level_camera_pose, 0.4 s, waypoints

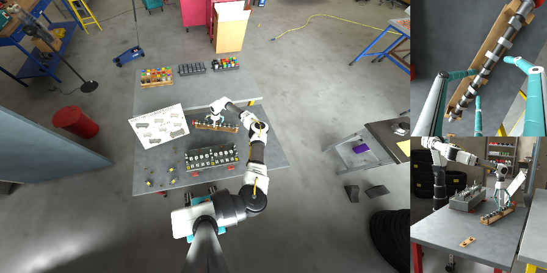R 81 1068 672, 1 100 10, 13 -10 99, 96, tips 0 -11 200, 66 38 199, -66 38 200. Base. Camera 1137, 0 89 46, 100 0 0
R520767418501600510513490599096t500500500i500500500m500500500 B500500500

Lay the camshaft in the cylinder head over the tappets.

R520775419501599510514489599097
